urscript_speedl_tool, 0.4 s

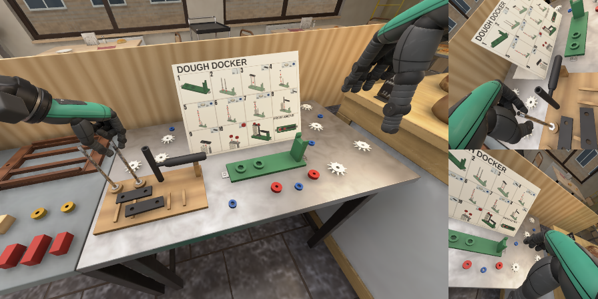R 210 122 224, 0 100 0, 14 0 99, 96, tips 15 -12 123, 21 106 124, 4 106 125, -13 107 122, -28 104 102. L -267 248 277, 0 100 0, -54 0 -84, 5, tips 15 -32 124, 16 -60 125, 6 -44 74, -10 -41 66, -21 -39 60. Base. Head 8 28. Camera 410, -3 69 72, 100 4 0

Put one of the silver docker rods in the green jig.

speedl(in_tool([0.000, 0.000, 0.000, 0.00, 0.00, 0.00]), a=5) # right
rq_move(0) # right
set_thumb([0.000, 0.000, 0.000]) # right
set_index([0.000, 0.000, 0.000]) # right
set_middle([0.000, 0.000, 0.000]) # right
set_ring([0.000, 0.000, 0.000]) # right
set_little([0.000, 0.000, 0.000]) # right
speedl(in_tool([0.000, 0.000, 0.000, 0.00, 0.00, 0.00]), a=5) # left
rq_move(255) # left
set_thumb([0.000, -0.017, 0.000]) # left
set_index([0.003, 0.014, 0.001]) # left
set_middle([0.000, 0.000, 0.000]) # left
set_ring([0.000, 0.000, 0.000]) # left
set_little([0.000, 0.000, 0.000]) # left
set_base([0.000, 0.000, 0.000])
set_head([0.00, 0.00])
